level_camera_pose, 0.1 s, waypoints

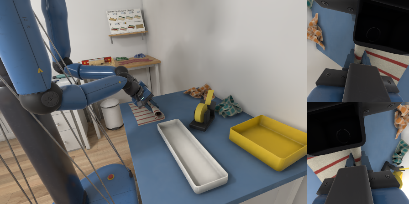R -31 370 719, 52 80 29, 78 -58 22, 22. L -56 370 808, 59 81 2, -78 58 -22, 23. Base. Camera 397, -4 42 91, 100 10 0
R492592430552580529578442522022 L486593452559581502422558478023 B500500500

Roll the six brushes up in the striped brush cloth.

R492592430551581529579443522022 L486592452559581502421557478023 B500501500
